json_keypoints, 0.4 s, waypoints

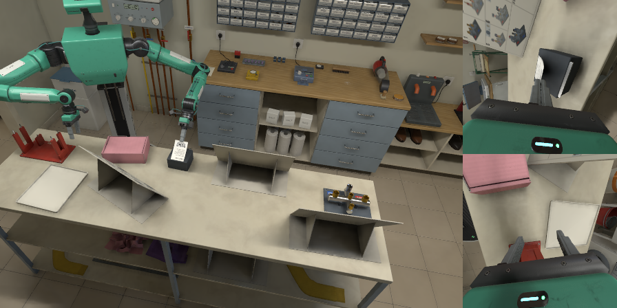R 502 -167 199, 27 -7 -96, 93 -24 28, 70. L 626 393 146, 65 -36 -67, -59 32 -75, 0. Base. Camera 1946 272 1308, -68 22 -70, 27 96 4
{"right": {"points": [468.9, -159.1, 314.0, 459.7, -156.6, 186.2, 543.6, -178.3, 211.6]}, "left": {"points": [547.0, 436.1, 226.2, 619.7, 396.4, 138.7, 631.4, 390.1, 153.6]}, "base": [0.0, 0.0, 0.000]}

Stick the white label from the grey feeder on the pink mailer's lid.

{"right": {"points": [468.2, -158.7, 313.8, 459.1, -156.3, 185.9, 543.0, -177.9, 211.4]}, "left": {"points": [570.4, 422.5, 278.2, 643.2, 382.8, 190.9, 654.9, 376.5, 205.8]}, "base": [-0.3, 0.0, 0.001]}
